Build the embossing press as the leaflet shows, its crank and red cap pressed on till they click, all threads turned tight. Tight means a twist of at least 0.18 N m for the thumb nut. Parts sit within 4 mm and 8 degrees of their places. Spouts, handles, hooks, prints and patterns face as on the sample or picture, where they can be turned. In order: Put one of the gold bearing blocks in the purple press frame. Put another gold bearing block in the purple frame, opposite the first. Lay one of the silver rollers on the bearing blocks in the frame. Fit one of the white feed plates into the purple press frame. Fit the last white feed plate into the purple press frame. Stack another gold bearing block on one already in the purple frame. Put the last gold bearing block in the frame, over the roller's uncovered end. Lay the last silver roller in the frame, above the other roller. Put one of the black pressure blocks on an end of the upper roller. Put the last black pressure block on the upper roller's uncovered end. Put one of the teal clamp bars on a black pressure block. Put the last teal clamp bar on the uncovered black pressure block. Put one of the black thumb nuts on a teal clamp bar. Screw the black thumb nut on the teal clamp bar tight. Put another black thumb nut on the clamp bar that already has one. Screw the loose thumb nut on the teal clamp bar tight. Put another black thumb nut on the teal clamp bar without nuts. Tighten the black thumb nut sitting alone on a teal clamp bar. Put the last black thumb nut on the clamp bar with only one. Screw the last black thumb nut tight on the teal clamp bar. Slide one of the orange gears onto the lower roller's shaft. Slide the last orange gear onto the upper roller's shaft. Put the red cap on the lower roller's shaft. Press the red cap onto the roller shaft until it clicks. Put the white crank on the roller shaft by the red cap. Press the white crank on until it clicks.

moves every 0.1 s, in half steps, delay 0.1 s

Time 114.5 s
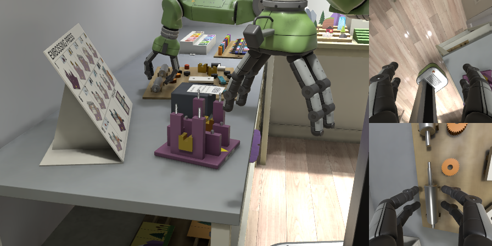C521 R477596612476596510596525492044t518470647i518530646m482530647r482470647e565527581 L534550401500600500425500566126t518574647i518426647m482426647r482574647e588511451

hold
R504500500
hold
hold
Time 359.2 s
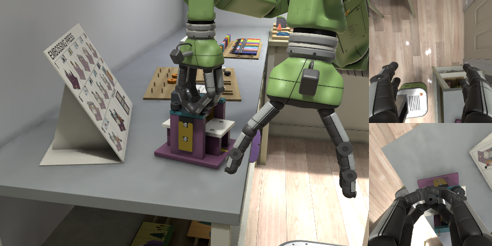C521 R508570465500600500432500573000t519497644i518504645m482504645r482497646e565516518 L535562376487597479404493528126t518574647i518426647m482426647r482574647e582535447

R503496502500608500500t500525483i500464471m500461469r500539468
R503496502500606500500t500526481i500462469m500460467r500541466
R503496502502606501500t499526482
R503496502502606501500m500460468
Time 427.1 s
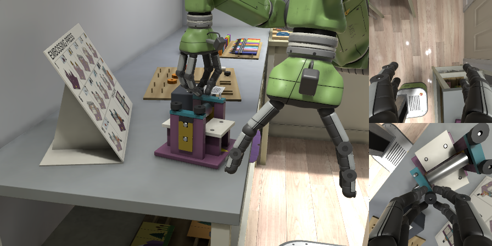C521 R509570499500600500437500422009t519488647i518512647m482513647r482487647e571528539 L535562376487597479404493528126t518574647i518426647m482426647r482574647e582535447

R501498503499394502500
R502498504500392500500
R503498502500394500500
R503498502500394500500
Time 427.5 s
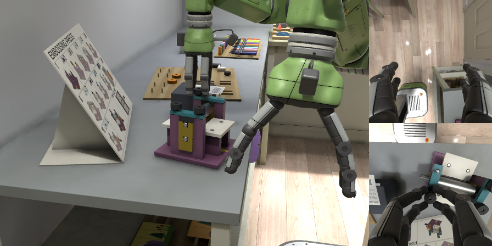C521 R509570499500600500503500400009t519488647i518512647m482513647r482487647e572524540 L535562376487597479404493528126t518574647i518426647m482426647r482574647e582535447

R502498501500394500500
R502498501500394500500
R503498502500394500500
R503498502500394500500e498494499
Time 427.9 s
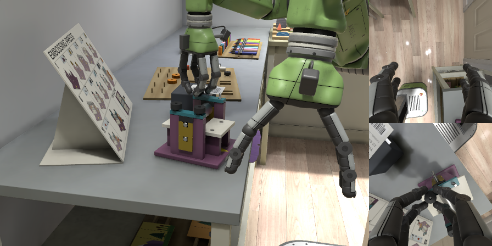C521 R509570499501600500581500441009t519488647i518513647m482513647r482487647e573520540 L535562376487597479404493528126t518574647i518426647m482426647r482574647e582535447

R503500502500394500500
R502498501499394502500e500498500
R502498501499394502500e500500500
R503500502500392500500e498504499
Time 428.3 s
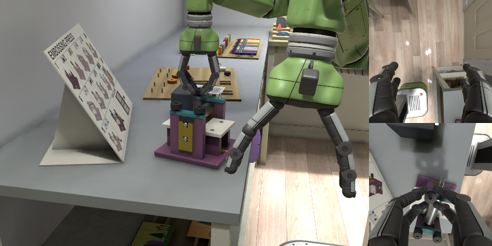C521 R509570499500600500600500507009t519488647i518513647m482513647r482487647e573520540 L535562376487597479404493528126t518574647i518426647m482426647r482574647e582535447

R503498502500394500500e498500499
R502498501500392500500e500500500
R502498501500392500500e500500500
R502498501500394500500
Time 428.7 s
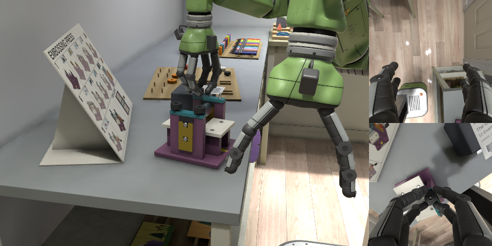C521 R509570499500600500555500583009t519488647i518513647m482513647r482487647e573520540 L535562376487597479404493528126t518574647i518426647m482426647r482574647e582535447

R502498501500394500500e498502499 Le498498499
R503498502499394502500e500508500
R503498502499394502500e502502501
R503498502500392500500e500498500
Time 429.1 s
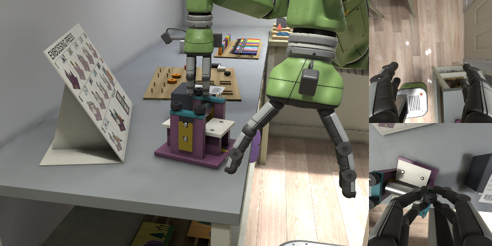C521 R509570499500600500479500598009t519488647i518513647m482513647r482487647e573520540 L535562376487597479404493528126t518574647i518426647m482426647r482574647e582535447

R503500502500392500500
R502498501500394500500e497500498 Le498498499
R502498501500402500500
R502498501500438500500
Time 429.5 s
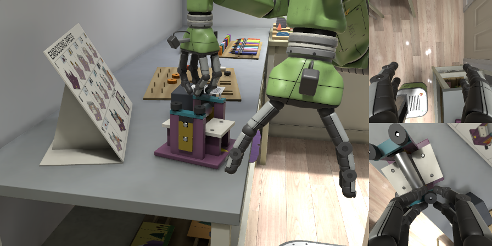C521 R509570499500600500418500558009t519488647i518513647m482513647r482487647e573520540 L535562376487597479404493528126t518574647i518426647m482426647r482574647e582535447

R503498502500478500500
hold
hold
R502498501t500503500i500497500m500497500r500503500
Rt500505500i500495500m500495500r500505500
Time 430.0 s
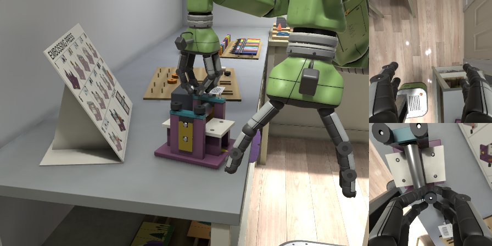C521 R509570499500600500416500554009t519488647i518512647m482513647r482487647e573519540 L535562376487597479404493528126t518574647i518426647m482426647r482574647e582535447

Rt500505500i500495500r500505500
Rt500505500i500495500m500495500r500505500
Rt500502500i500497500m500497500
Rt500508496i500488494m500487494r500512494
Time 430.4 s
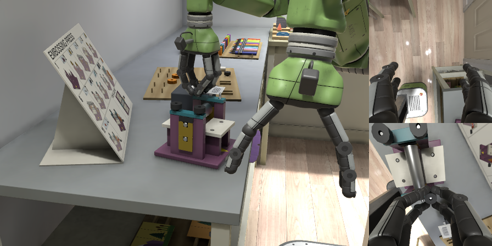C521 R509570499500600500416500554000t519493647i518508647m482508647r482492647e573519540 L535562376487597479404493528126t518574647i518426647m482426647r482574647e582535447

Rt500515491i500477486m500477486r500523486
Rt500520488i500470481m500470481r500529481
R502496501500506500500t500522487i500468479m500469480r500531480
R502496501500544500500r500530481
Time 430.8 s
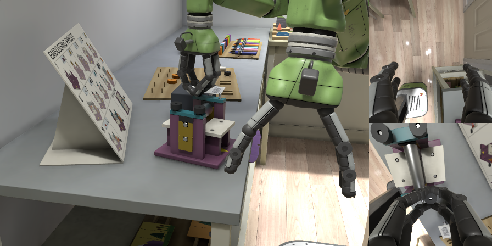C521 R509570499500600501420500559000t519496645i518505646m482505645r482495645e573519540 L535562376487597479404493528126t518574647i518426647m482426647r482574647e582535447

R502496501500586500500i500469480
R503496499499606502500t499523486i500467478m500468479r500532479
R502496501499608502500t499525484i500464474m500464475r500535475
R502496501500608500500t499528481i500461470m500461470r500538471
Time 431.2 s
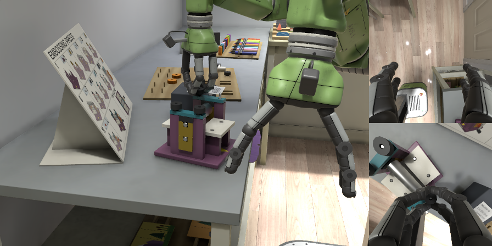C521 R509570499500600500474500597000t519496645i518505646m482505645r482496645e573524540 L535562376487597479404493528126t518574647i518426647m482426647r482574647e582535447

R502496501500608500500t500529480i500459468m500460468r500539469
R503496502500608500500
R503496502500608500500
R503496499500608500500
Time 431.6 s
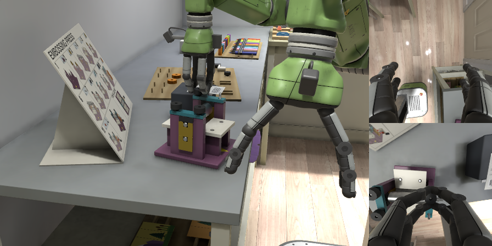C521 R509570499500600500553500585000t519497645i518504645m482505645r482496645e572528539 L535562376487597479404493528126t518574647i518426647m482426647r482574647e582535447

R503496499500608500500e498508496
R503496502500608500500m500461469e500498500
R503496502500608500500
R504496500500608500500e497500498
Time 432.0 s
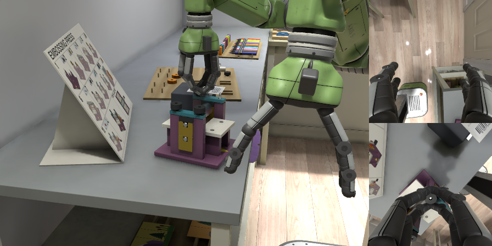C521 R509570499500600500600500509000t519498645i518505646m482504645r482497644e571530539 L535562376487597479404493528126t518574647i518426647m482426647r482574647e582534448

R504496500500608500500e498496499
R504496500500608500500e498496499
R503496499500608500500e497496498
R503496499500610500500
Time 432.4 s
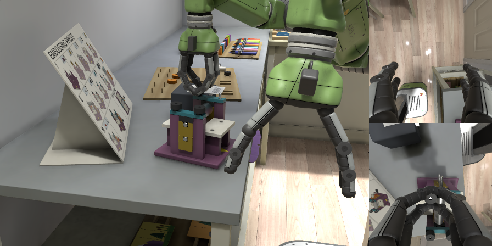C521 R509570499500600500581500441000t520498644i518505646m482504645r482497645e571530539 L535562376487597479404493528126t518574647i518426647m482426647r482574647e582534448

R503496502500608500500e498500499 Le498502499
R503496499500608500500i500459467e498496499
R503498499500608500500e497496498
R504496500500608500500e497500498
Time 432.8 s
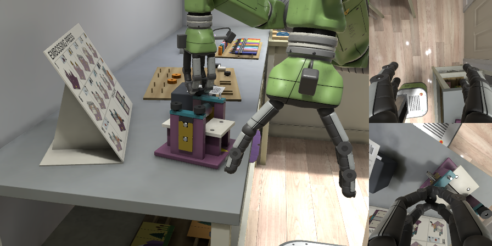C521 R509570499500600500502500400000t520499644i518505646m482504645r482496645e571530539 L535562376487597479404493528126t518574647i518426647m482426647r482574647e582534448

R503496502500608500500e498498499
R503498499500608500500e498498499
R504498500499608502500e500496500 Le498502499
R504496500499610502500t498521486i500464473m500467476r500532477e498498499
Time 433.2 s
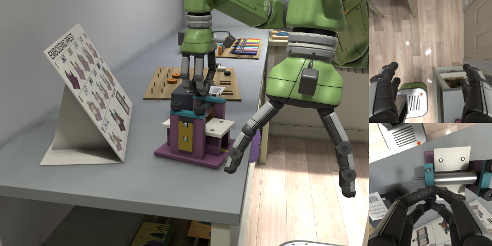C521 R508570499500600500429500430000t520499644i518506647m482504645r482498645e571530539 L535562376487597479404493528126t518574647i518426647m482426647r482574647e582535448

R505498503500610500500t498521487i500464474m500467477r500531478
R506498501500608500500t499521486i500461470m500464473r500534474e495512497
R506498501500608500500t499524483i500458465m500460468r500537469
R506498501500610500500i500457465
